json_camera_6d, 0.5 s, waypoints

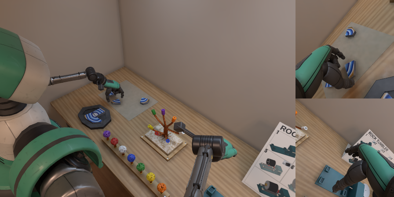R 211 204 731, 1 76 66, 70 -47 53, 96, tips 15 -12 123, 21 106 124, 4 106 125, -13 107 122, -28 104 102. L -190 -3 1310, 2 75 66, -90 29 -32, 44, tips 15 -6 124, 15 -87 126, 7 -44 74, -10 -40 66, -22 -40 59. Base. Camera 1678, -1 -76 -66
{"right": {"position": [0.211, 0.204, 0.731], "rotation": [-0.713, -0.453, 0.535, 0.701, -0.474, 0.533], "gripper": 0.096, "thumb": [0.015, -0.012, 0.123], "index": [0.021, 0.106, 0.124], "middle": [0.004, 0.106, 0.125], "ring": [-0.013, 0.107, 0.122], "little": [-0.028, 0.104, 0.102]}, "left": {"position": [-0.190, -0.003, 1.310], "rotation": [0.430, 0.587, -0.686, -0.903, 0.292, -0.316], "gripper": 0.044, "thumb": [0.015, -0.006, 0.124], "index": [0.015, -0.087, 0.126], "middle": [0.007, -0.044, 0.074], "ring": [-0.010, -0.040, 0.066], "little": [-0.022, -0.040, 0.059]}, "base": [0.000, 0.000, 0.000]}

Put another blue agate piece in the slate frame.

{"right": {"position": [0.210, 0.204, 0.731], "rotation": [-0.713, -0.453, 0.535, 0.701, -0.474, 0.533], "gripper": 0.096, "thumb": [0.015, -0.012, 0.123], "index": [0.021, 0.106, 0.124], "middle": [0.004, 0.106, 0.125], "ring": [-0.013, 0.107, 0.122], "little": [-0.028, 0.104, 0.102]}, "left": {"position": [-0.190, 0.014, 1.324], "rotation": [0.422, 0.590, -0.689, -0.906, 0.287, -0.310], "gripper": 0.033, "thumb": [0.015, -0.014, 0.124], "index": [0.015, -0.080, 0.126], "middle": [0.007, -0.044, 0.074], "ring": [-0.010, -0.040, 0.066], "little": [-0.022, -0.040, 0.059]}, "base": [0.000, 0.000, 0.000]}
